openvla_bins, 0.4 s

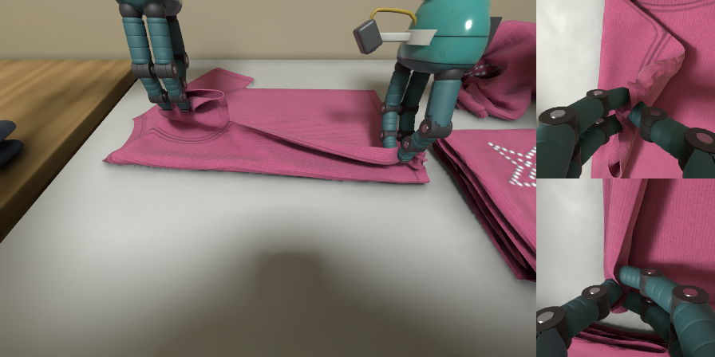R 169 -41 283, 0 84 54, 1 -54 84, 0, tips 0 -11 146, 12 2 147, -12 2 146. L -120 -104 288, 0 83 56, 0 -56 83, 0, tips 0 9 145, 12 -3 147, -12 -3 147. Base. Head 0 49. Camera 227, 0 -66 -75

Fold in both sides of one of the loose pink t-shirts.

128 130 121 128 128 128 1 128 128 128 128 128 128 128 128 128 127 140 93 128 128 128 0 128 128 128 128 128 128 128 128 128 128 128 128 128 128
